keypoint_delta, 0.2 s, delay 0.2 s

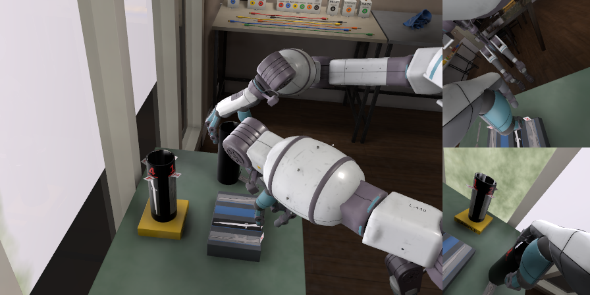R 52 681 1012, 1 100 0, -99 1 14, 68, tips 22 13 154, 30 101 155, 6 103 155. L 148 721 709, -19 98 6, -97 -18 -14, 12, tips 21 -35 153, 23 -81 154, 9 -54 93. Camera 846, 2 58 82, 100 -4 0

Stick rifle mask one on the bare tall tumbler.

R500500500484500502517500497t501520498i500486499m500489499 L500500500504501501496499499t500500500i500500500m500500500
